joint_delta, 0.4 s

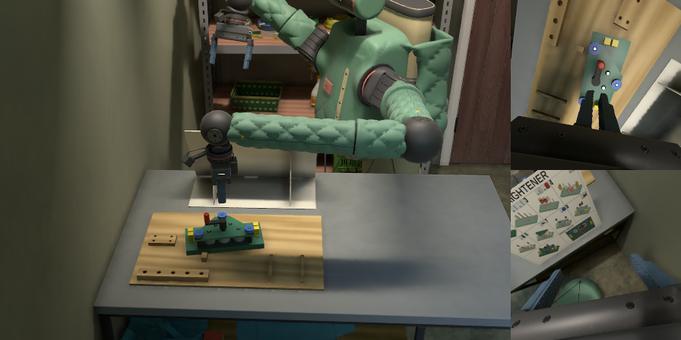R joints 139 41 -102 127 -67 67 -135, 549 -21 330, 34 27 -90, 64 -77 0, 110. L joints 119 59 -111 94 104 -93 14, 792 454 170, 0 0 -100, -32 -95 0, 10. Torso joints 444. Base. Camera 1322 1781 1140, -36 -77 -53, -90 44 -2

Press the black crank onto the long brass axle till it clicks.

R499499499500498499501500 L518491516482512468495560 T501 B500500500
